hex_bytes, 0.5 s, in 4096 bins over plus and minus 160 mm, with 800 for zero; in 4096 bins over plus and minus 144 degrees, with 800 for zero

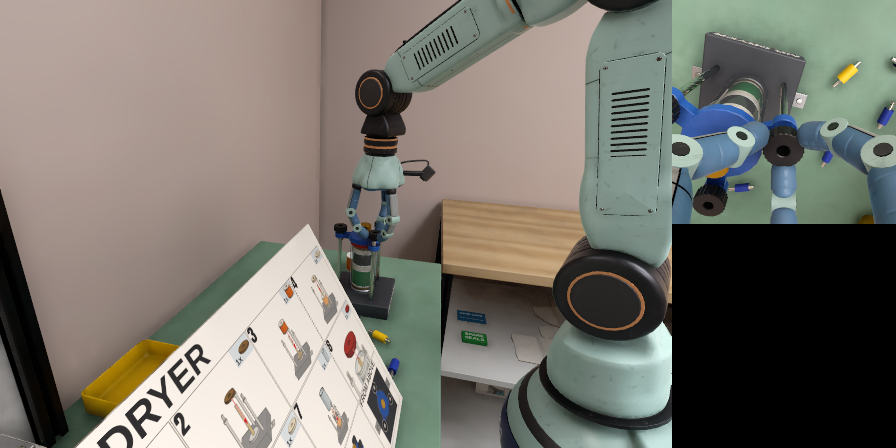R 81 267 689, 0 100 0, -49 0 -87, 22, tips 0 -20 146, 17 9 146, -16 9 147. Base. Camera 448, 1 35 94, 100 -3 0

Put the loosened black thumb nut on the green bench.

66E93968D8017FF8E7F31800800800800800800800800800800800800
